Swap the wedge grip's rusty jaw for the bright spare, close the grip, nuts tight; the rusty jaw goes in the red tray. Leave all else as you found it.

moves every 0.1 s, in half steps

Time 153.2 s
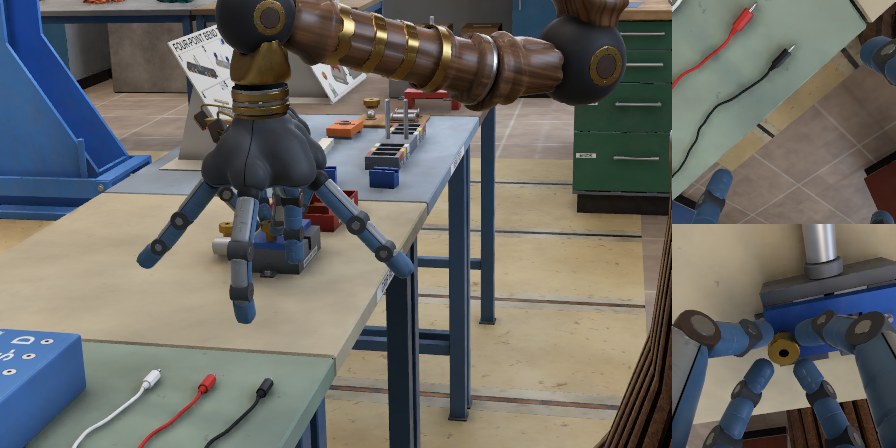C517 R470617651500600501592500540033t500474679i527500678m500527679r473500679e518501731 L476601538500600500524500597162t500591679i644500660m500409679r354500658e569551581

R503498501
R503498501500498500500
hold
Rt500502500i498500500m500497500r503500500
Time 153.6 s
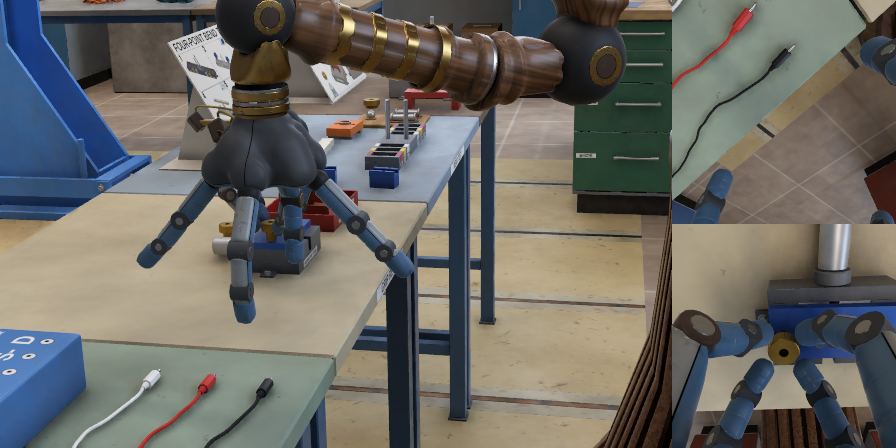C517 R470617651500600500588500548033t500474679i527500678m500527679r473500679e517500731 L476601538500600500524500597162t500591679i644500660m500409679r354500658e569551581

R503500501500502500500t500504500i496500500m500495500r505500500
R503500501500504500500t500505501m500495500r505500500
R503500501500506500500t500505500i496500500m500494499r506500499
R503500501498510501500t500505500i496500501m500494500r506500500
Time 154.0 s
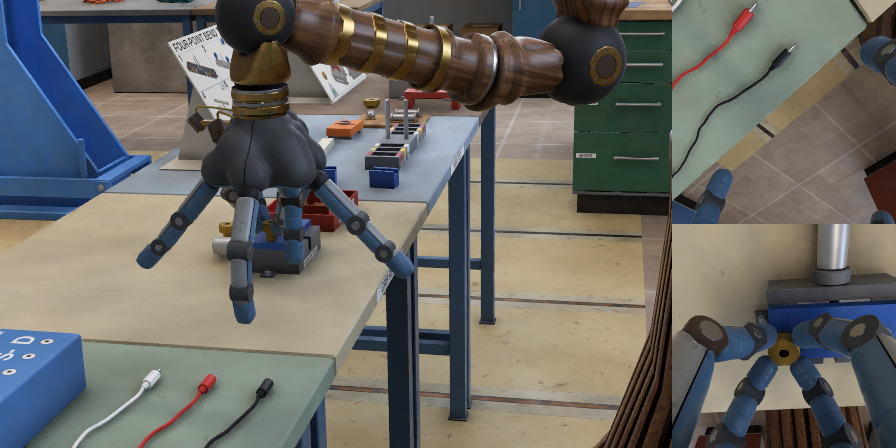C517 R470617651500600500589500545024t500478680i523500679m500522679r478500679e517500731 L476601538500600500524500597162t500591679i644500660m500409679r354500658e569551581

R503500501498526501500t500500499i496500501m500499500r501500500
R503500503500548500500t500505497i495500497m500494496r505500497e509514497
R503502503500572500500t500511494i486500491m500484491r515499491
R503500501500590500500t500518491i478501486m500476486r523500486
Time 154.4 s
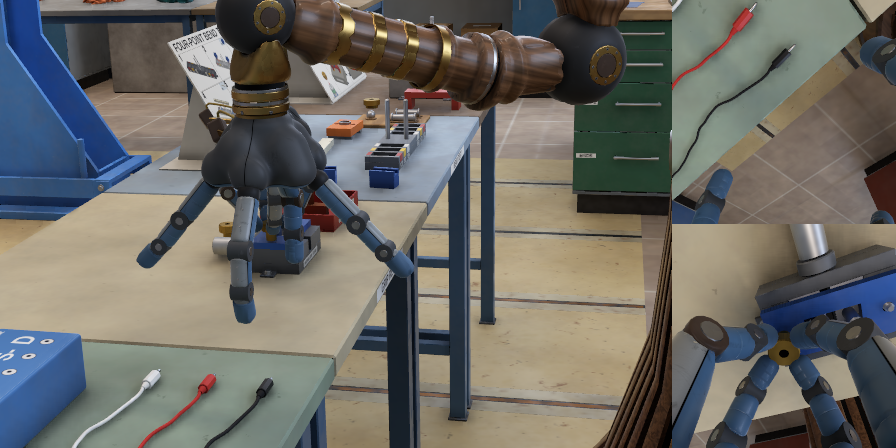C517 R470618651500600500599500512021t500479679i521500679m500520679r480500679e520504732 L476601538500600500524500597162t500591679i644500660m500409679r354500658e569551581

R503498501500598500500t500518490i477501486m500475485r524500485
R503498501500600500500i478500486e528536495
R503498501500600500500
R503498501501600502500
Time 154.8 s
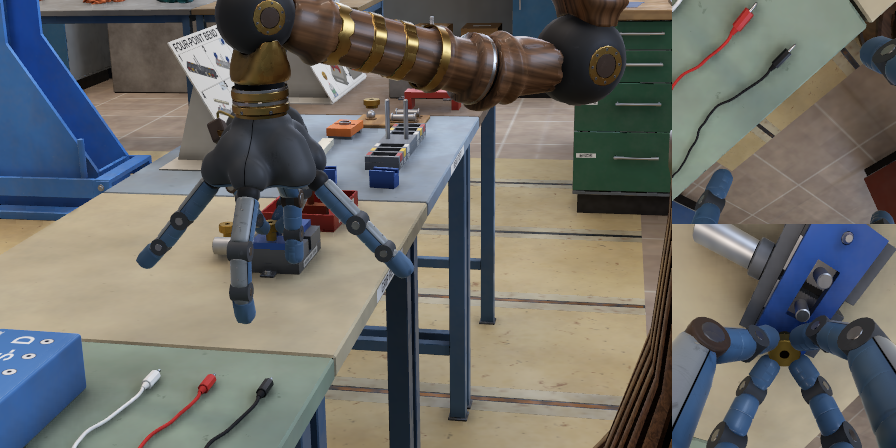C517 R469618651500600499580499440020t500481679i520500678m500520679r480500678e527512731 L476601538500600500524500597162t500591679i644500660m500409679r354500658e569551581

R504498501501600502500
R503498501500598500500e529534486
R503498501500598500500
R503498501500600500500
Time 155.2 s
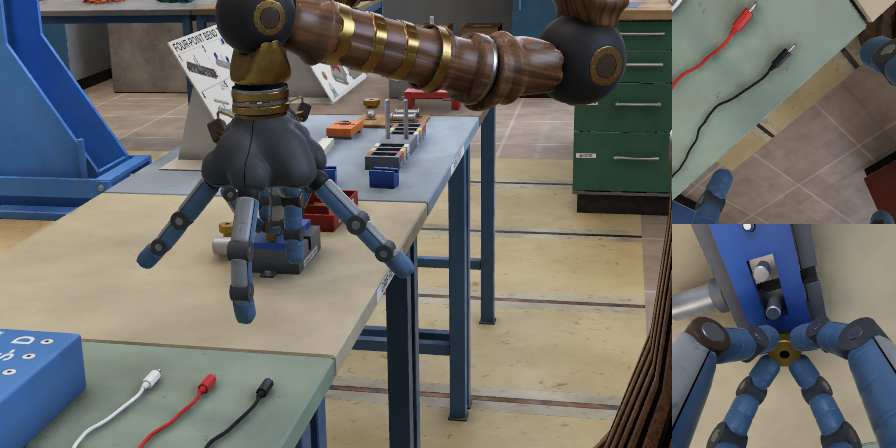C517 R469618651500600500527500404020t500481678i520500678m500520679r481500678e535521729 L476601538500600500524500597162t500591679i644500660m500409679r354500658e569551581

R503498501500600500500e530532477
R504498501500600500500
R503498501500598500500
R503498501500598500500
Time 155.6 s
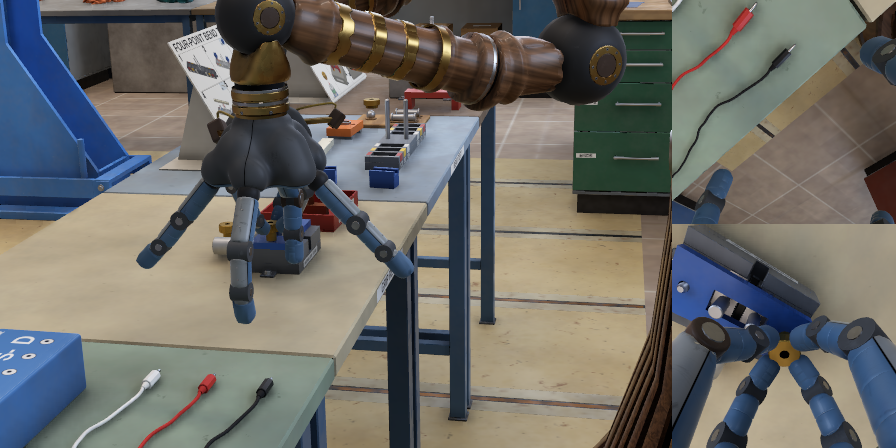C517 R470618651500600499444500417020t500481679i520500678m500520679r481500678e543529724 L476601538500600500524500597162t500591679i644500660m500409679r354500658e569551581

R503498501501600502500e526526472
R503498501501600502500
R503498501500598500500
R503498501500598500500e521518469
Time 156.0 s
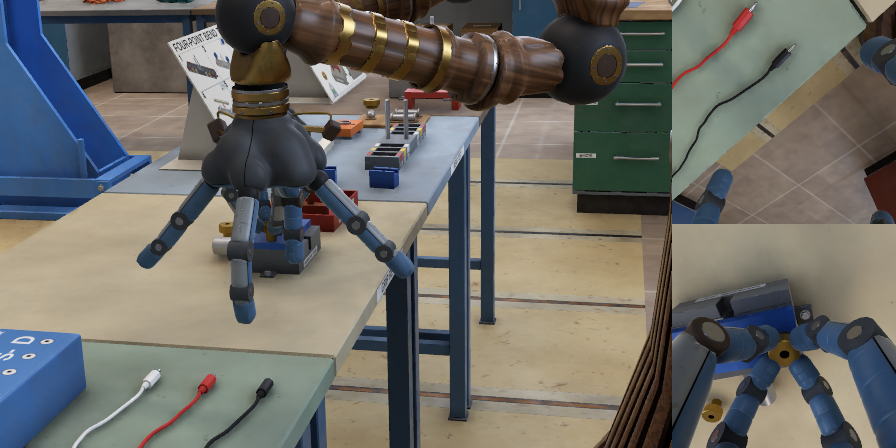C517 R470618651500600500405500469020t500481679i520500678m500520679r481501678e550535717 L476601538500600500524500597162t500591679i644500660m500409679r354500658e569551581

R503498501501600502500
R503496501501600502500m498475485r523499487
R503496501500600500500e514512474
R503498501500596500500
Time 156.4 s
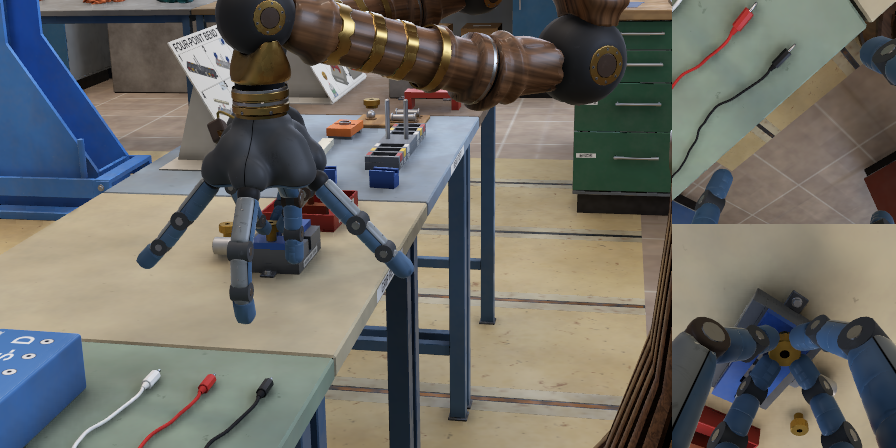C517 R470618651501600500414501552020t500480679i521499678m501520678r481501678e554538711 L476601538500600500524500597162t500591679i644500660m500409679r354500658e569551581

R503498501501576502500
R503498501501556502500t500515492i479503488m496478487r520496488
R500498500501548502500t500517491i476504486m493475485r521495487
R500498500501544502500i476505486r521494487
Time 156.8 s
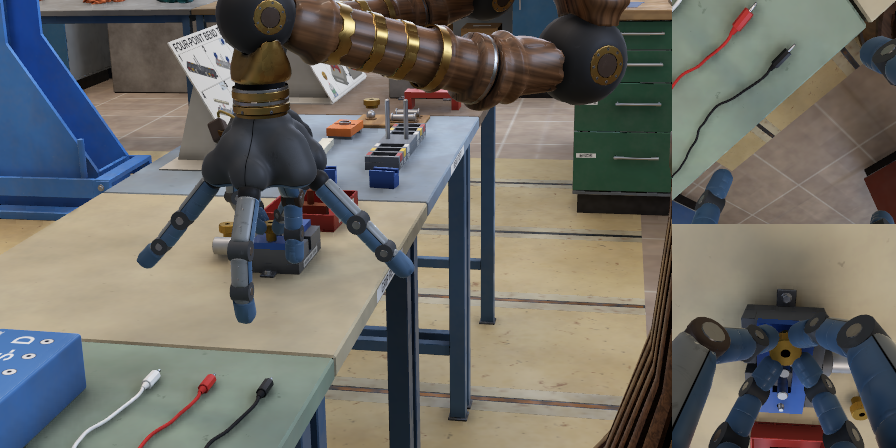C517 R470618651500600500448500586020t500480679i521497678m504520678r482503678e557540707 L476601538500600500524500597162t500591679i644500660m500409679r354500658e569551581

R500498500500534500500t500517490i476506485m492475485r521493487
R501498502500522500500i476507486m491475485
R503498501501492502500
Ri476509486m489475485r521491487
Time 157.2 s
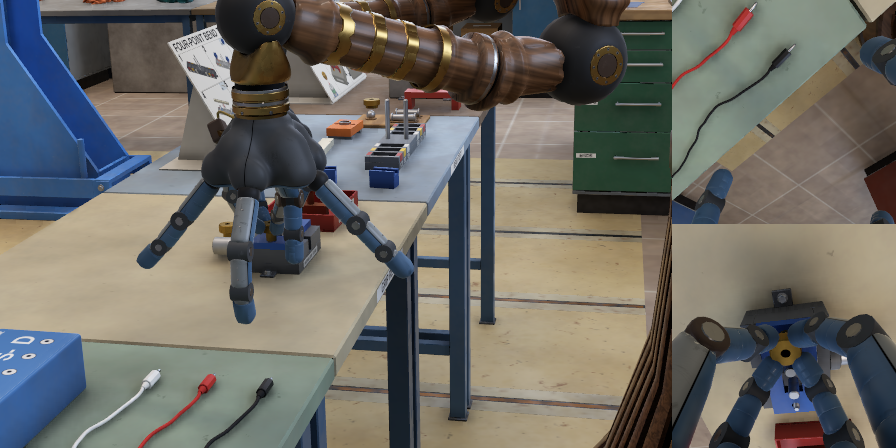C517 R470618651500600500458500591020t500480679i521497678m504520678r482503678e558540706 L476601538500600500524500597162t500591679i644500660m500409679r354500658e569551581

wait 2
R503498501500502500500t501517490m489475484r521491487
Rt500509495i486504493m496486493r512496494
R503498501500500500500t500501500i499500500m500498500r501500500
Rt500499500i501500500m500501500r499500500
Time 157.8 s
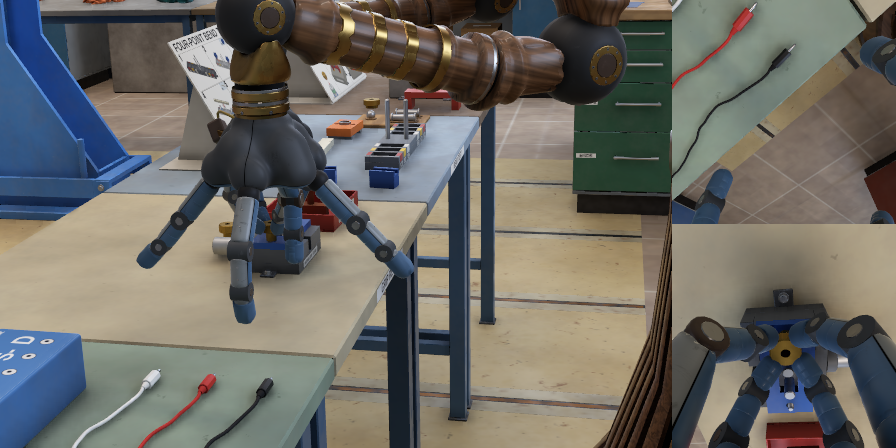C517 R470618651500600501455500589022t500480679i522498679m504521679r481503678e558540706 L476601538500600500524500597162t500591679i644500660m500409679r354500658e569551581

R503498501500500500500t500499500i501500500m499501500r499500500
R503498501500498500500t500498499i501501499m499502499r498499499
Rt500498499i502501499m499502499r498499499
R503490501500498500500t500492500i508501500m498508500r491498500
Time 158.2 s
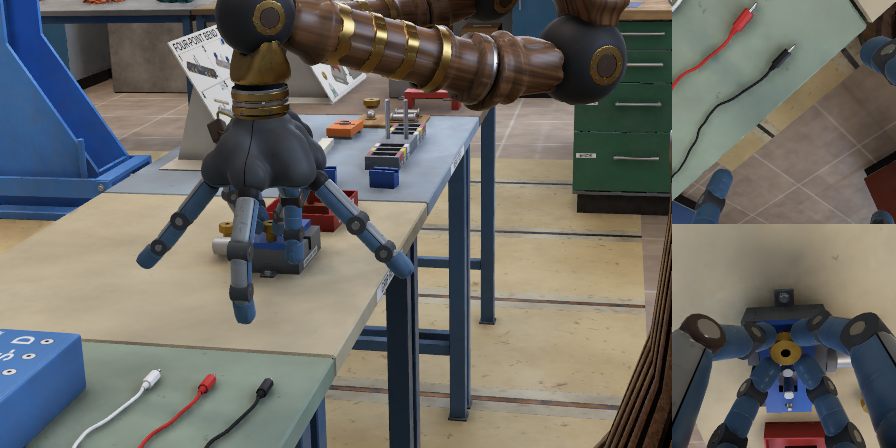C517 R470618651500600501454499589027t500477679i524498678m504523679r479503678e558540706 L476601538500600500524500597162t500591679i644500660m500409679r354500658e569551581

R503476501t500489500i511502500m497511500r488498501
R499464509500492500500i508501501m498509500
R493460522500478500500t500496500i503501500m498505500
R481468543500460500500
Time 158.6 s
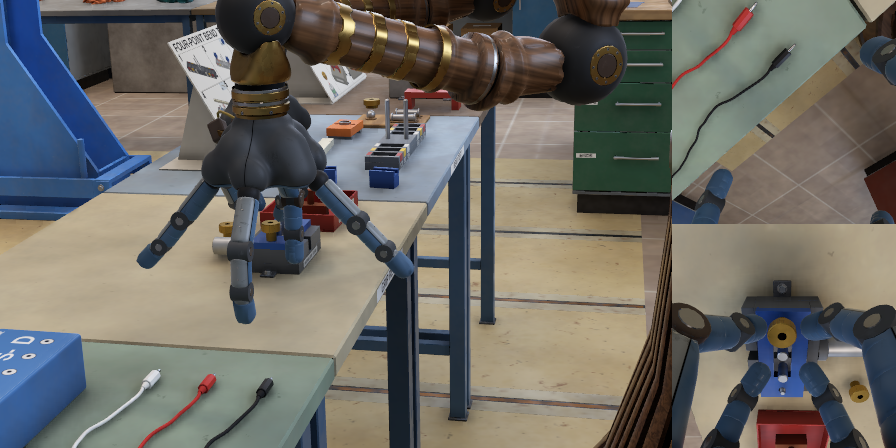C517 R469611653500600501446499584047t500466679i534499679m501533679r467501679e558540708 L476601538500600500524500597162t500591679i644500660m500409679r354500658e569551581

R467484570499438498500i500501500e471480546
R456494589499422498500e461470564
R451498597499418498500e458464569
R453500597499418498500e461462564
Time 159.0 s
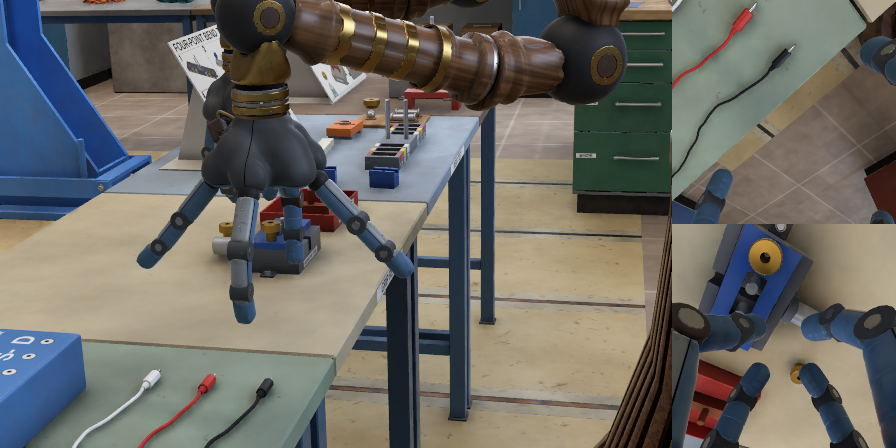C517 R460609670500600501410500544048t500466679i533500679m500534679r467501679e551535720 L476601538500600500524500597162t500591679i644500660m500409679r354500658e569551581

R454504594500418500500e462462557
R460510586500424500500e466464548
R470520567500436500500e471470533
R479528545498450501500
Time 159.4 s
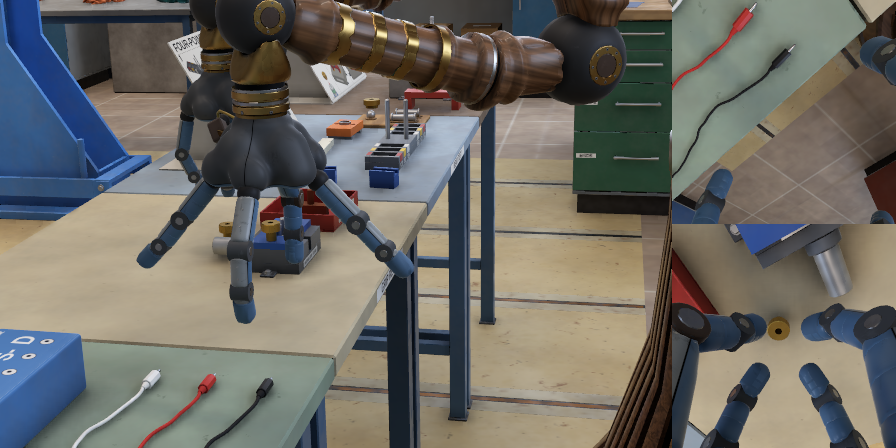C517 R451611687500600501400500494048t500466679i533500679m500534679r467501679e545528731 L476601538500600500524500597162t500591679i644500660m500409679r354500658e569551581

R489526525498466501500
R499520509500480500500
R503508501
R503500501
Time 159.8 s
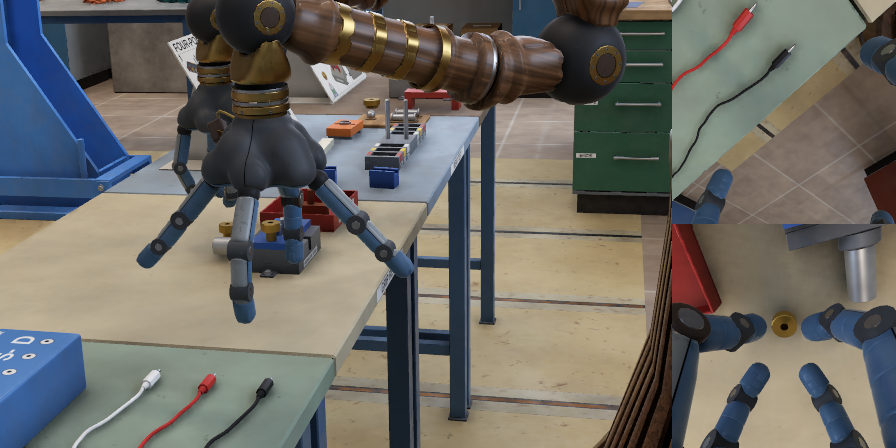C517 R449617691501600500404501471048t500466679i533500679m500534679r467501679e543526732 L476601538500600500524500597162t500591679i644500660m500409679r354500658e569551581

hold
hold
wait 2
R503500501
hold
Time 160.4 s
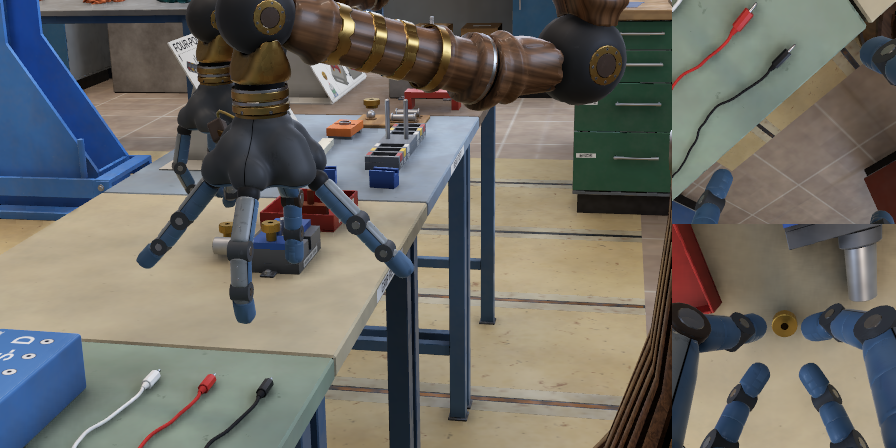C517 R449617692500600500404501472048t500466679i533500679m500534679r467501679e543526732 L476601538500600500524500597162t500591679i644500660m500409679r354500658e569551581

hold
R502514499t500501500m500499500r501499500
R504532499t500505500i496500500m500495500r505499500
R504546499
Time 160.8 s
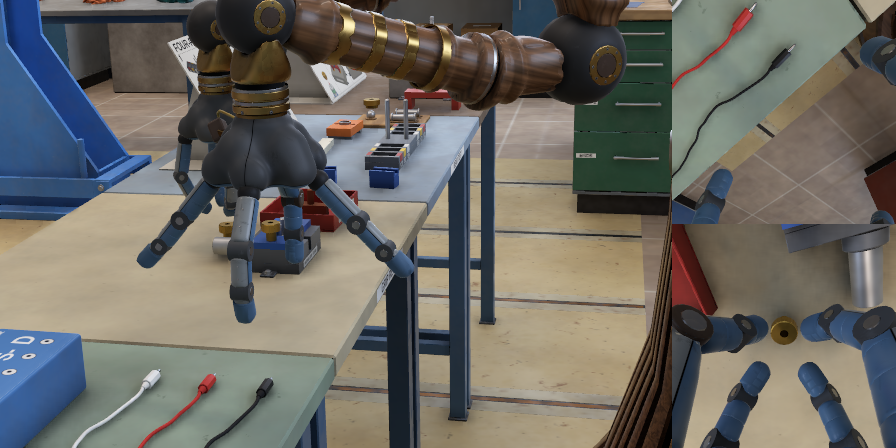C517 R449622691501600500404501472043t500469679i532500679m500532679r469500679e543527730 L476601538500600500524500597162t500591679i644500660m500409679r354500658e569551581

R502550499t500505500i495500500m500495500r506500500
R503540501t500505500i495500500m500495500r506500500
R503526501t500505500i495500500m500495500r506500500
Rt500505500i495500500m500495500r506500500
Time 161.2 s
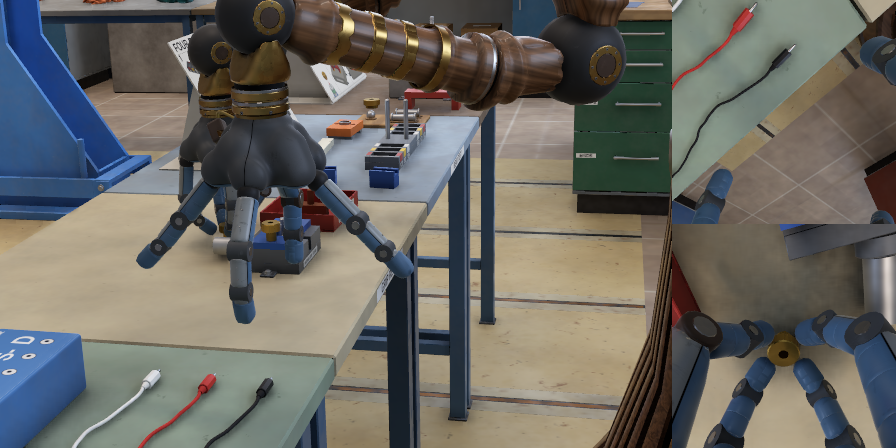C517 R449630691501600500404501472031t500475679i526500679m500526679r476500679e541527727 L476601538500600500524500597162t500591679i644500660m500409679r354500658e569551581

R504500501t500505500i495500500m500495500r506500500
R504498501t500505500i495500500m500495500r506500499
Rt500499500i495500500m500495500r501500499
Rt500503498i495500498m500495498r506500497
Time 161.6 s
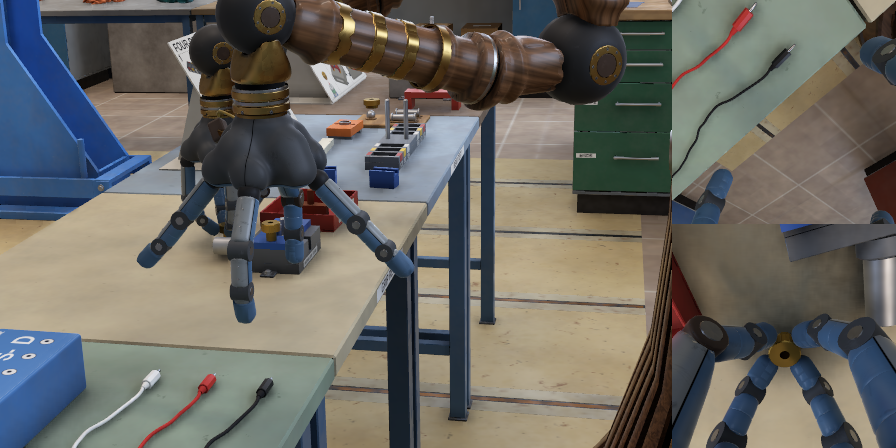C517 R449630691500600500404500472025t500477680i523500680m500522680r478500680e542527727 L476601538500600500524500597162t500591679i644500660m500409679r354500658e569551581

Rt500508495i490500494m500490494r513500493
Rt500509495i489500493m500489493r514500493
hold
R503488501t500508497
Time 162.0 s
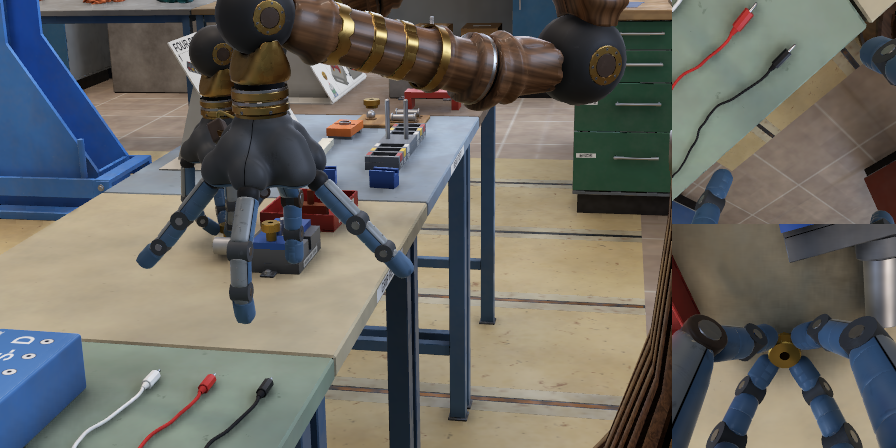C517 R449630691501600500404501472023t500479678i522500678m500521678r479500679e542527727 L476601538500600500524500597162t500591679i644500660m500409679r354500658e569551581

R503472501
R503458501500494500500m501490495e498492518
R503452501500484500500e495488523
R504452499500462500500t500509495i488499494m501488494r514500493
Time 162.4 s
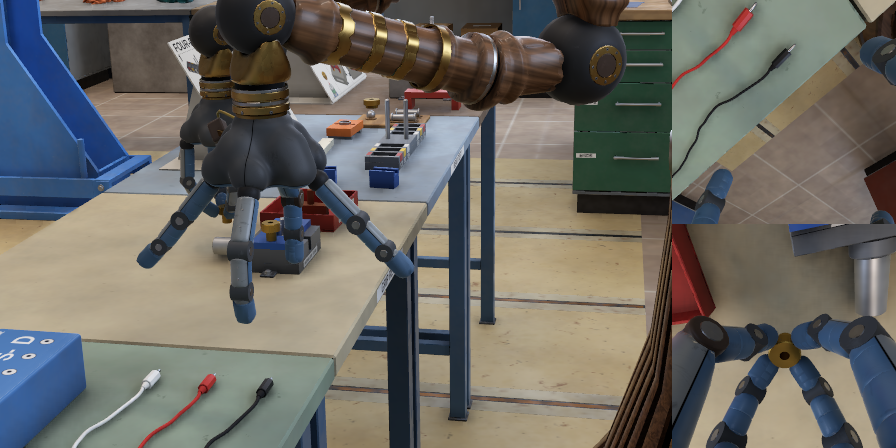C517 R449621691500600500407500463023t500479679i522500678m500521678r480500679e543527730 L476601538500600500524500597162t500591679i644500660m500409679r354500658e569551581

R509456497500430500500t500510495i486499493m500486493r516500492
R516462492500408500500t500511494i484499492m500485492r517500491
R525468487499402498500e491478535
R530474483499402498500e489474536
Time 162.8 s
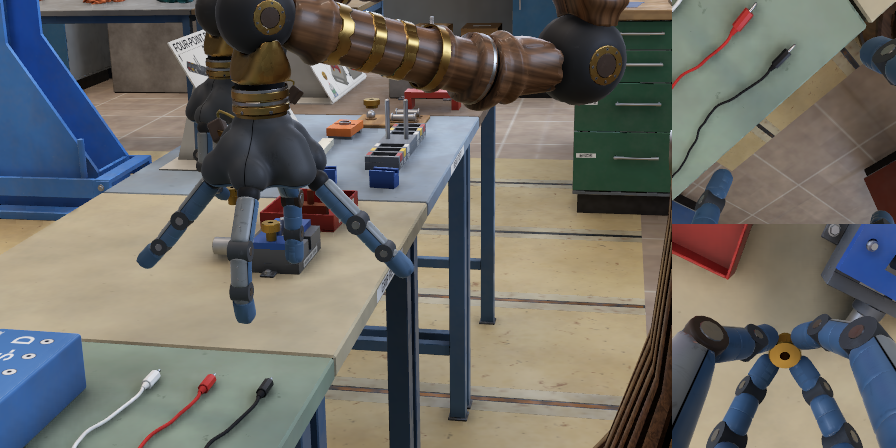C517 R453614689499600500452500413022t500479679i522500678m500521678r480500679e543524738 L476601538500600500524500597162t500591679i644500660m500409679r354500658e569551581

R532480483499402498500e490476533
R534484482499400498500e489476531
R537488479499400498500e487474530
R537490479499402498500e486472528
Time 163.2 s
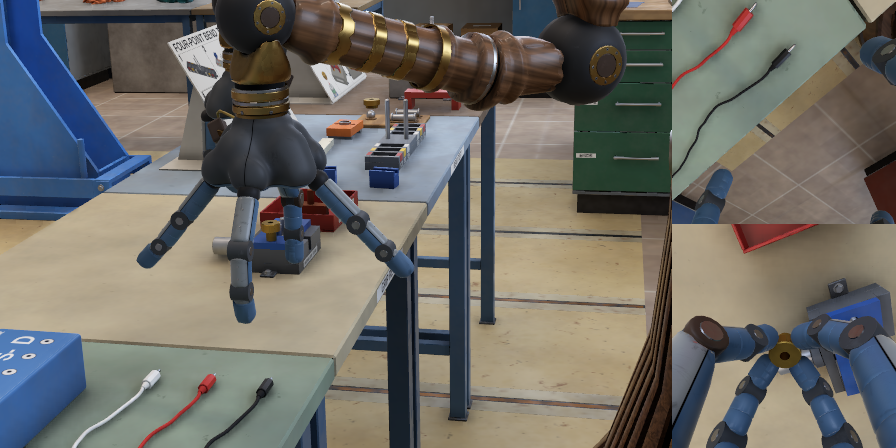C517 R459611685500600500516500401022t500479679i522500678m500521678r480500679e542519746 L476601538500600500524500597162t500591679i644500660m500409679r354500658e569551581

R537492479500402500500e483470525
R537494479500402500500e481466524
R538494481499402498500
R537496479499402498500
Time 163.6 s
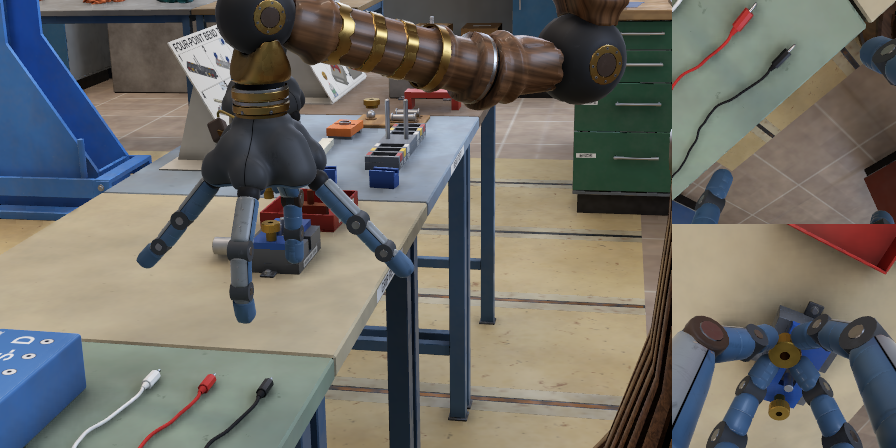C517 R468610680499600500585501447022t500479679i522500678m500521678r480500679e538512752 L476601538500600500524500597162t500591679i644500660m500409679r354500658e569551581

R537496479499402498500
R535500479499404498500
R530508483499408498500
R523518488499428498500
